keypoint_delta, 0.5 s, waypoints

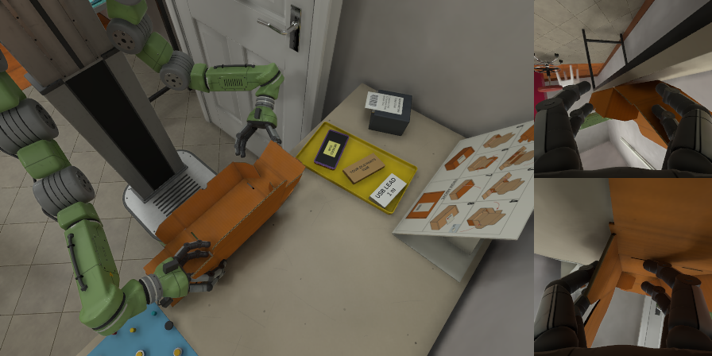R -171 741 186, 69 51 52, -68 22 70, 56, tips 18 -36 147, 18 36 146, -18 36 147, -18 -36 147. L -64 745 515, -19 42 -89, 93 -21 -30, 91, tips 18 54 147, 18 -54 147, -18 -54 147, -18 54 147. Base. Camera 1578, -4 87 50, 100 4 0

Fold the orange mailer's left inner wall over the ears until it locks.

R486511516521475476510513488t500499500i500514501m500500500r500506500 L478467461498499500498499500t500500500i500500500m500500500r500501500 B500500500
